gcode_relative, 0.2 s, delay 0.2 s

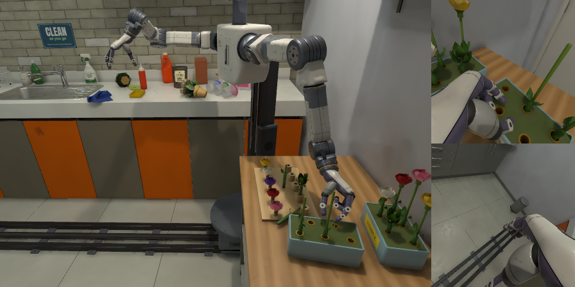R 617 -96 440, 0 0 -100, 100 0 0, 96, tips 15 -12 123, 21 106 124, 4 106 125, -13 107 122, -28 104 102. L 156 830 106, 63 33 -71, 48 -87 2, 15, tips 15 -26 124, 15 -68 125, 6 -43 71, -10 -40 66, -22 -39 59. Camera 708 1282 670, -33 -83 -45, -92 38 -2

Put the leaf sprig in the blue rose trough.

T2 G91 G1 X-16.3 Y-36.1 Z22.5 A0.7 B-0.8 C0.1 S14.3
T2 M100 (middle) 0.2 0.1 1.1
